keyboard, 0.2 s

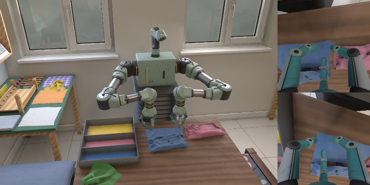R 54 929 1286, 0 100 1, 98 0 -18, 42, tips 0 -29 146, 25 15 147, -25 15 147. L 254 930 1302, 0 100 -1, 88 0 48, 41, tips 0 29 147, 25 -14 147, -25 -14 146. Base. Camera 973, -1 47 88, 100 2 0

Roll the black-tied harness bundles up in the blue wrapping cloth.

R> d1 f5 w1 e8 L> f6 w1 i1 q4
